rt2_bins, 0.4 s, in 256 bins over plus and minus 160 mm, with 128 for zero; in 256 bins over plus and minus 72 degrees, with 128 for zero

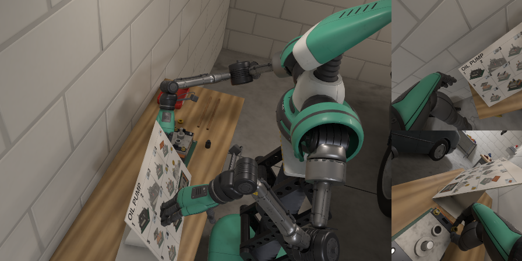R 488 -49 86, 0 0 -100, -6 100 0, 4, tips 14 33 123, 16 60 124, 7 44 64, -9 41 57, -22 41 52. L 373 465 342, 0 0 -100, -100 0 0, 96, tips 15 12 123, 21 -106 124, 4 -106 125, -13 -107 122, -28 -104 102. Base. Camera 390 1023 1132, 0 -74 -67, -99 -9 11

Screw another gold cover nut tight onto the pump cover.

0 128 127 128 128 128 193 249 129 130 128 127 127 128 128 128 135 127 127 134 129 127 133 128 128 128 128 128 128 0 128 128 128 128 128 128 128 128 128 128 128 128 128 128 128 128 128 128
